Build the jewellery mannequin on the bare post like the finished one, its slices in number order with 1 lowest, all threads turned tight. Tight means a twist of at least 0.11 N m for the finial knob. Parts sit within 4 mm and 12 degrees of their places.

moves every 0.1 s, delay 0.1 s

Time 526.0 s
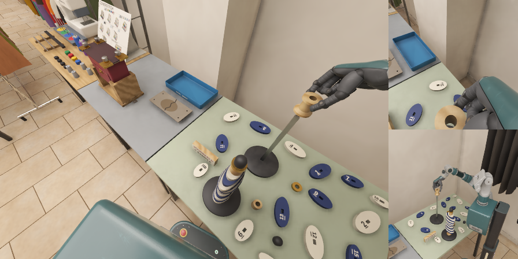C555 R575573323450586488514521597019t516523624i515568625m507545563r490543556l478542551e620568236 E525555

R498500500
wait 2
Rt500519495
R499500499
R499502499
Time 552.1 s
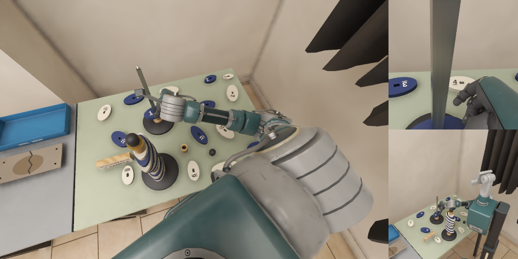C563 R466638347453588513527500596047t515504624i515589626m507544574r490540566l478539559e561616306 E466563

R538499509500528499500
R545500512500527499500e510501492
R551501514500525499500e517497493
R553502517500524499500e520495493
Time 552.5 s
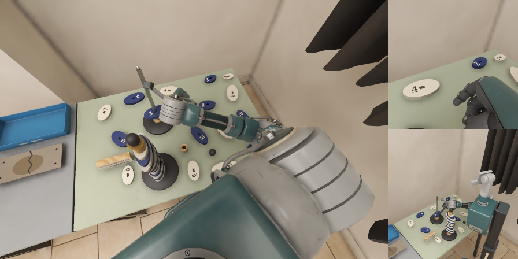C563 R480638351461588527558500581047t515504624i515589626m507544574r490540566l478539559e562617303 E466563

R552503517500522500500e520495492
R551505518500522500500e519494493
R551506519500522499500e517494493
R551507521500522499500e514495494
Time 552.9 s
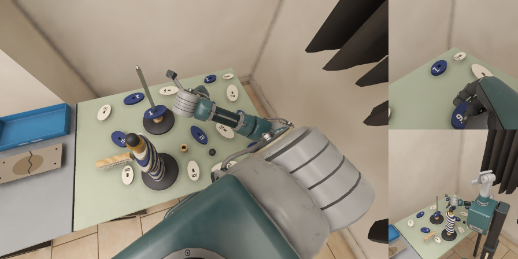C563 R501639359471588538581501559047t515504624i515589626m507544574r490540566l478539559e570615300 E466563

R550508521500522499500e511496495
R549508522500522500500e508497497
R549507523501523500500e506497499
R549507524500522499500e503497501
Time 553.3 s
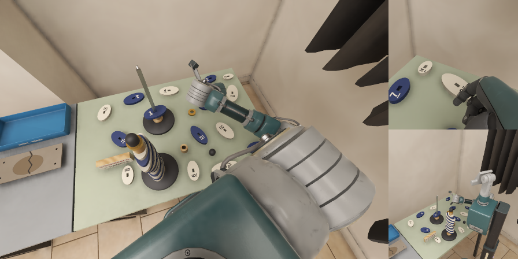C563 R522643369485588545595500531047t515504624i515589626m507544574r490540566l478539559e575614298 E466563

R547508523500522499500e500498503
R542511521500519500500
R534515517500516500500
R522517510500510500500
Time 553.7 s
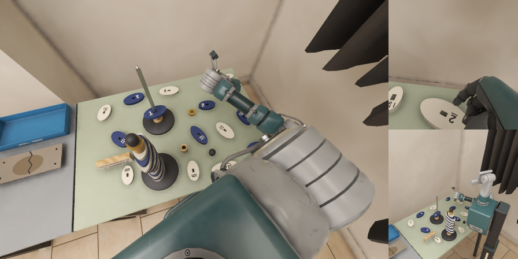C563 R542646379499588547600500502047t515504624i515589626m507544574r490540566l478539559e575613299 E466563

R510516504501505499500
R503510500
hold
R500500499500500500500
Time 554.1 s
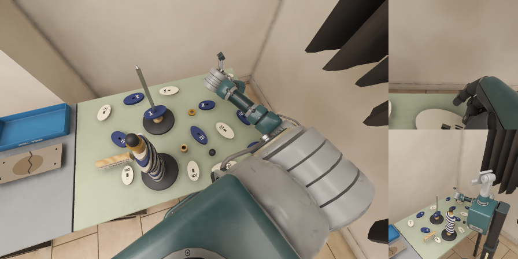C563 R548653382504588548600499492047t515504624i515589626m507544574r490540566l478539559e573614298 E466563

hold
R500500499
R502507501
R505514502t500503500i500498500
R504517502t500505500i500496500
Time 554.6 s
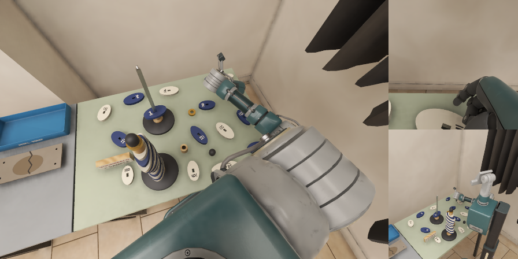C563 R548654382504588548600500492047t515504624i515589626m507544574r490540566l478539559e573615298 E466563

R502513500e499500500
R500507499t500504500i500496500
R500502499t500504500i500496500
Rt500504500i500496500
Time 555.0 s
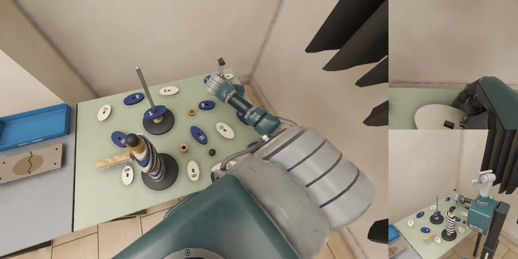C563 R550660383504588547600499492040t515509624i515585626m507544574r490540566l478539559e573615297 E466563

R500500499t500504500i500495500
Rt500499500i500495500
Rt500505500i501494500r500500499
Rt501514499i502487499m500500497r500500497l501500497
Rt501522497i502482497
R500497499m500500497r500500497
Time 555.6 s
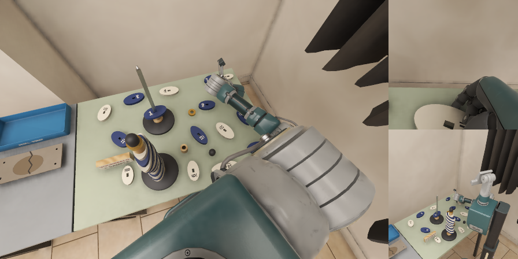C563 R550660383504588548600500492036t515511625i515580626m507544573r490540565l478539559e572615297 E466563

R498487500t501523496i502479496m500500497r500500497l501501498
R494475502500499500500m500500497l501501498
R483465508500495500500m500500497r500500497l501501498
R472462513500492500500t501521497i501479496m500500497r500500497l500500498
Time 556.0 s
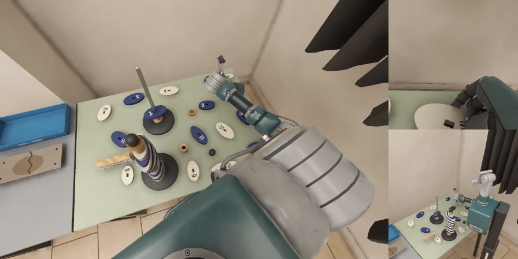C563 R549656384504588547600500492034t515513624i516580626m507544569r490540561l479540555e573615298 E466563

R461466518500490500500e484493525
R456472521500488500500m500500497r500501497l500500498e479493526
R454476523500487500500e476493525
R454477522500487500500e474494523
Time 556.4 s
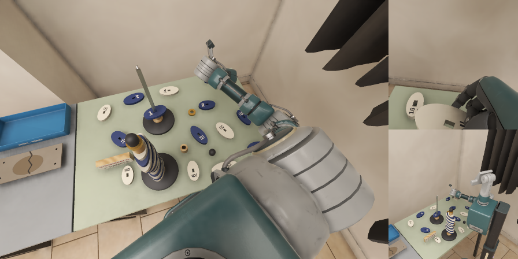C563 R534642391498588547600500506034t515513624i515580625m507544566r490540558l479540553e567612307 E466563

R454477522501486500500m500501498r499501499l500501499e473493522
R454476522501486500500e473491521
R454475522501486500500
R455474522500487500500r500501499l500501499
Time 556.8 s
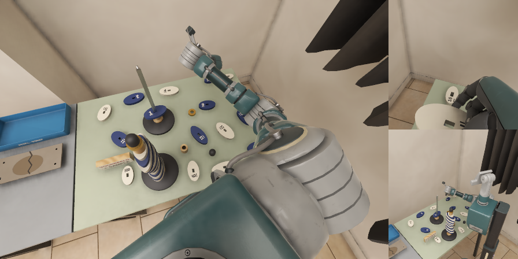C563 R513632401488588546596499527034t515513624i515580625m507545563r490542557l478541552e552608319 E466563

R455474521500487500500
R455474521500487501500
R454475522501487501500
R454475522501487500500e469480518
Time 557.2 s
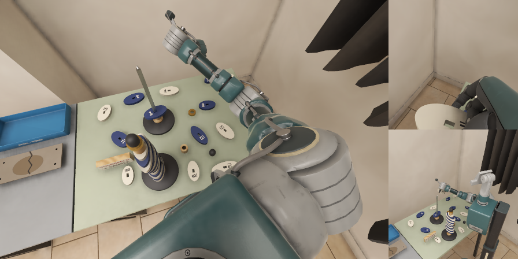C563 R497624409481588543591499542034t515513624i515580625m507545563r490542556l478542551e543604324 E466563

R454476522501486500500
R455476522501486500500
R455476522500487501500
R455476521500487500500
